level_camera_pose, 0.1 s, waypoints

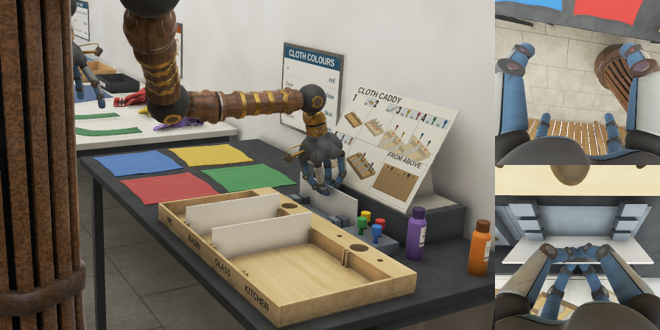R 255 620 1854, 24 96 13, 26 -19 95, 6, tips 0 -13 177, 12 -2 177, -1 13 177, -12 2 178. L -531 412 1982, 0 100 0, 99 0 -14, 195, tips 0 110 179, 110 0 179, 0 -110 179, -110 0 179. Base. Camera 1521, 1 29 96, 100 -3 0
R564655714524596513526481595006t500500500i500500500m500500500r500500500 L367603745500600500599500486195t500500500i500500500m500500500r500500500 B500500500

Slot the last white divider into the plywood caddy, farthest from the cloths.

R564655714524596513525480595000t500517490i476506483m502475483r526495482 L367603746501600500599499486195
